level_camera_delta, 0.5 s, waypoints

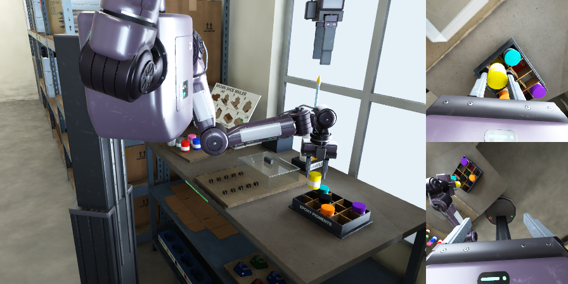R 244 67 744, 0 100 0, -16 0 -99, 110. L 361 487 1005, 0 100 1, 98 0 -19, 41. Base. Camera 608, 1 35 94, 100 -1 0

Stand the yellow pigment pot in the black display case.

R500500500500500500500 L502502498500500500490 B500500500
